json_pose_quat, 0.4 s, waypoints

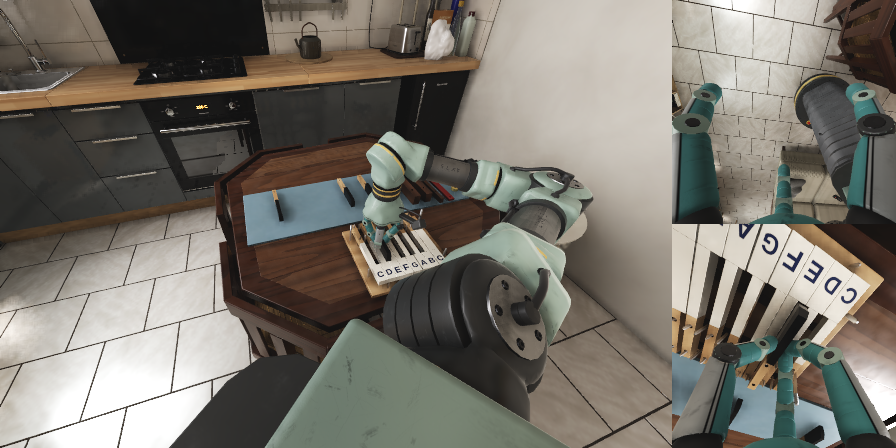R 236 -515 809, 0 -4 -100, 64 77 -3, 6, tips 0 -17 147, 6 6 145, -6 6 145. L 524 136 1081, 0 0 -100, 0 -100 0, 142, tips 0 82 147, 71 -41 147, -71 -41 147. Base. Head -56 43. Camera 70 -71 1296, 41 -61 -68, -83 -56 0
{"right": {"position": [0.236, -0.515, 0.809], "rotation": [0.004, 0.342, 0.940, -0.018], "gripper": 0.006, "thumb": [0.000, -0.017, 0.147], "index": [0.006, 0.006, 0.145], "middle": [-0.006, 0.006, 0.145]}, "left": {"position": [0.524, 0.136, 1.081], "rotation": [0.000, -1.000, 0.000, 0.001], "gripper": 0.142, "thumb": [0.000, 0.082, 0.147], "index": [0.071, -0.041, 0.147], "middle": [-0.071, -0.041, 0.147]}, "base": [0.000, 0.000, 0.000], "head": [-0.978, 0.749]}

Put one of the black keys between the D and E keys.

{"right": {"position": [0.236, -0.515, 0.804], "gripper": 0.010, "thumb": [0.000, -0.019, 0.147], "index": [0.008, 0.007, 0.146], "middle": [-0.009, 0.007, 0.145]}}
